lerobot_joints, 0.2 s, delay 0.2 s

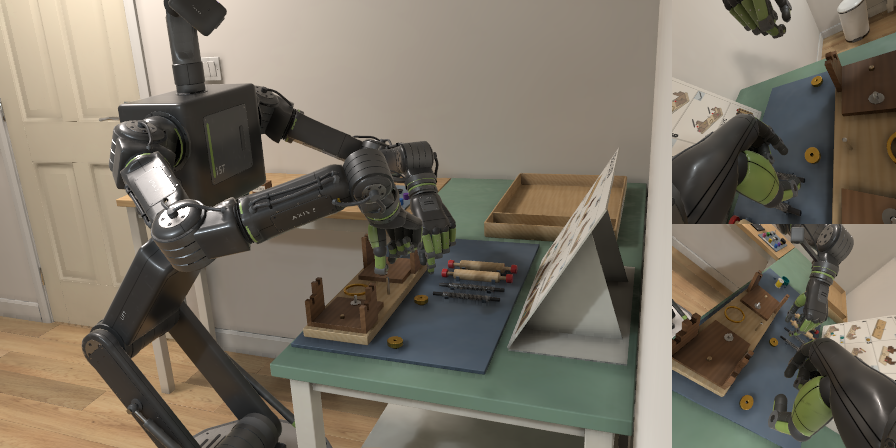R joints 68 40 -53 74 100 -89 -60, 529 -201 158, -1 0 -100, -1 100 0, 13, tips 17 27 107, 17 66 108, 6 43 74, -10 40 66, -22 39 59. L joints 58 24 -59 90 61 -66 -1, 529 9 85, 1 -2 -100, -56 83 -2, 20, tips 15 -22 124, 15 -70 125, 6 -44 74, -10 -40 66, -22 -40 59. Torso joints 405. Base. Camera 927 -1214 608, -41 85 -31, 91 41 -9
{"right_j1.pos": 68.0, "right_j2.pos": 40.1, "right_j3.pos": -52.7, "right_j4.pos": 74.4, "right_j5.pos": 100.3, "right_j6.pos": -88.8, "right_j7.pos": -60.3, "right_grip.pos": 13, "right_thumb_x.pos": 17.2, "right_thumb_y.pos": 27.0, "right_thumb_z.pos": 106.7, "right_index_x.pos": 17.3, "right_index_y.pos": 66.5, "right_index_z.pos": 107.6, "right_middle_x.pos": 6.2, "right_middle_y.pos": 43.3, "right_middle_z.pos": 74.0, "right_ring_x.pos": -9.9, "right_ring_y.pos": 40.1, "right_ring_z.pos": 65.8, "right_little_x.pos": -21.7, "right_little_y.pos": 39.4, "right_little_z.pos": 59.2, "left_j1.pos": 58.1, "left_j2.pos": 23.7, "left_j3.pos": -59.2, "left_j4.pos": 90.2, "left_j5.pos": 60.9, "left_j6.pos": -66.3, "left_j7.pos": -1.1, "left_grip.pos": 21, "left_thumb_x.pos": 15.1, "left_thumb_y.pos": -22.0, "left_thumb_z.pos": 124.2, "left_index_x.pos": 15.5, "left_index_y.pos": -70.4, "left_index_z.pos": 125.1, "left_middle_x.pos": 6.4, "left_middle_y.pos": -43.8, "left_middle_z.pos": 73.7, "left_ring_x.pos": -10.2, "left_ring_y.pos": -40.2, "left_ring_z.pos": 65.5, "left_little_x.pos": -21.6, "left_little_y.pos": -39.5, "left_little_z.pos": 59.2, "t1.pos": 405.2, "forward.pos": 0.0, "left.pos": 0.0, "turn_left.pos": 0.0}

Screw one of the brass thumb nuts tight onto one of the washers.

{"right_j1.pos": 68.4, "right_j2.pos": 39.8, "right_j3.pos": -52.9, "right_j4.pos": 73.8, "right_j5.pos": 100.0, "right_j6.pos": -89.2, "right_j7.pos": -60.6, "right_grip.pos": 13, "right_thumb_x.pos": 17.1, "right_thumb_y.pos": 27.1, "right_thumb_z.pos": 106.3, "right_index_x.pos": 17.2, "right_index_y.pos": 66.4, "right_index_z.pos": 107.6, "right_middle_x.pos": 6.2, "right_middle_y.pos": 43.5, "right_middle_z.pos": 74.2, "right_ring_x.pos": -9.9, "right_ring_y.pos": 40.4, "right_ring_z.pos": 65.5, "right_little_x.pos": -21.5, "right_little_y.pos": 39.4, "right_little_z.pos": 59.2, "left_j1.pos": 57.0, "left_j2.pos": 18.4, "left_j3.pos": -62.0, "left_j4.pos": 84.5, "left_j5.pos": 59.5, "left_j6.pos": -64.2, "left_j7.pos": -4.5, "left_grip.pos": 24, "left_thumb_x.pos": 14.8, "left_thumb_y.pos": -20.3, "left_thumb_z.pos": 124.5, "left_index_x.pos": 15.4, "left_index_y.pos": -74.2, "left_index_z.pos": 124.9, "left_middle_x.pos": 6.3, "left_middle_y.pos": -43.4, "left_middle_z.pos": 74.7, "left_ring_x.pos": -10.6, "left_ring_y.pos": -40.0, "left_ring_z.pos": 65.9, "left_little_x.pos": -21.5, "left_little_y.pos": -39.6, "left_little_z.pos": 59.7, "t1.pos": 405.2, "forward.pos": 0.0, "left.pos": 0.0, "turn_left.pos": 0.0}
